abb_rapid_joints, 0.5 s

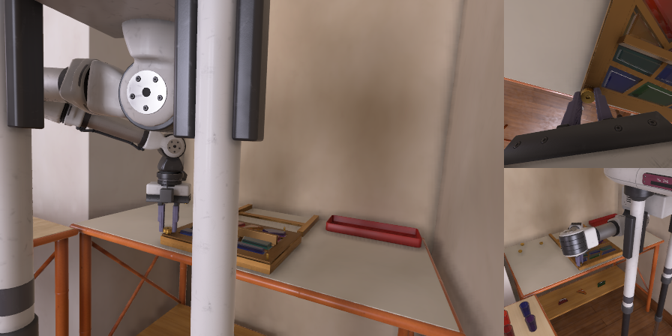R joints -98 96 109 139 101 73 -65, 501 157 47, 0 0 -100, 38 -92 0, 23. Torso joints 636. Base. Camera -155 -274 297, 95 29 -10, 30 -95 6
MoveAbsJ [-97.9,96.1,109.3,139.3,100.8,73.1,-64.6], vmax, fine, tool0;
g_MoveTo 23.3;
Set_torso [635.8];
Set_base [0.0,0.0,0.0];

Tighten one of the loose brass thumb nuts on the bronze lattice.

MoveAbsJ [-96.0,101.4,111.8,139.4,99.3,67.4,-5.4], vmax, fine, tool0;
g_MoveTo 0.3;
Set_base [-0.1,-0.1,0.0];
